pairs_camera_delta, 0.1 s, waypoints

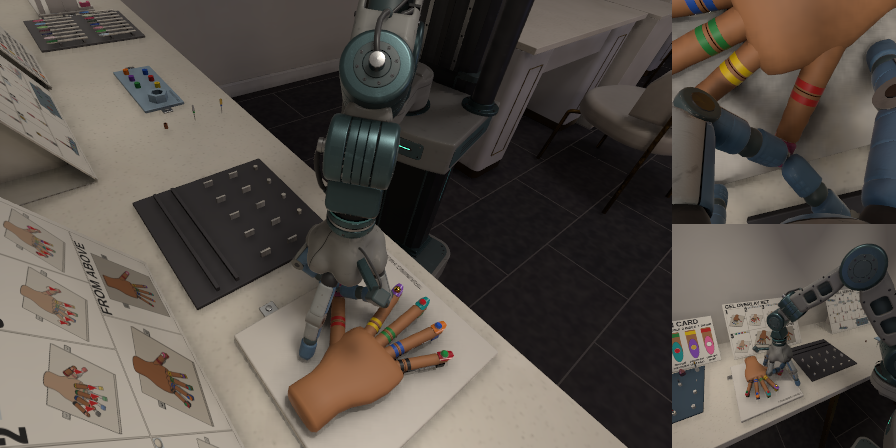R 4 110 577, -9 71 70, -90 -36 26, 2, tips 0 -10 126, 97 0 156, 0 11 126, -98 0 156. Base. Camera 510, 9 -71 -70

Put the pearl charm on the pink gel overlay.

position x=+0 y=-8 z=-6 rotation rx=+0.2 ry=+0.1 rz=+0.0 grip=+2 thumb thumb_x=+0 thumb_y=-2 thumb_z=+0 index index_x=+0 index_y=+0 index_z=+0 middle middle_x=+0 middle_y=+2 middle_z=+0 ring ring_x=-1 ring_y=+0 ring_z=+0 | base forward=+0 left=+0 turn_left=+0.0
